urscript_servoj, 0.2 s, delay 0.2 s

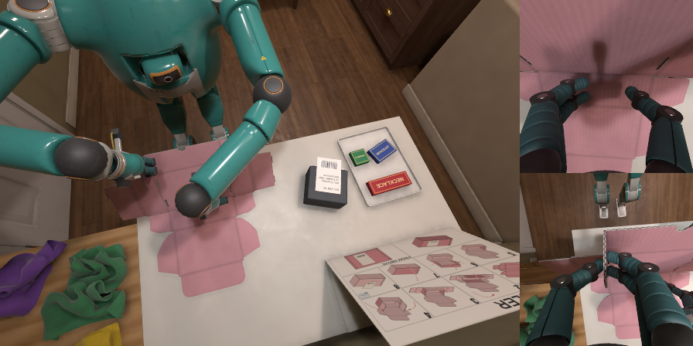R joints 110 52 -76 94 114 -96 -21, 441 -91 171, -29 1 -96, 2 100 1, 0, tips 0 -9 145, 12 7 146, -12 6 145. L joints 100 32 -74 65 96 -90 -38, 540 39 49, -20 -5 -98, 2 100 -6, 52, tips 0 36 146, 12 -32 147, -12 -32 147. Torso joints 432. Base. Camera 736 158 751, -35 8 -93, 24 97 0
servoj([1.9202, 0.9011, -1.3197, 1.6459, 1.9955, -1.6730, -0.3711]) # right
rq_move(255) # right
set_thumb([0.000, -0.009, 0.145]) # right
set_index([0.012, 0.007, 0.146]) # right
set_middle([-0.012, 0.006, 0.145]) # right
servoj([1.7374, 0.5653, -1.2847, 1.1383, 1.6840, -1.5717, -0.6619]) # left
rq_move(151) # left
set_thumb([0.000, 0.036, 0.146]) # left
set_index([0.012, -0.032, 0.147]) # left
set_middle([-0.012, -0.032, 0.147]) # left
set_torso([0.432])
set_base([0.000, 0.000, 0.0000])

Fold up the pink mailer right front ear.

servoj([1.8700, 0.9848, -1.3333, 2.0026, 1.8585, -1.5149, -0.1410]) # right
set_thumb([0.000, 0.002, 0.139]) # right
set_index([0.012, -0.001, 0.143]) # right
set_middle([-0.012, -0.003, 0.141]) # right
servoj([1.7478, 0.7567, -1.3255, 1.7121, 1.5481, -1.4702, -0.2556]) # left
rq_move(156) # left
set_thumb([0.000, 0.034, 0.145]) # left
set_index([0.012, -0.033, 0.147]) # left
set_torso([0.431])
set_base([0.000, 0.000, -0.0002])
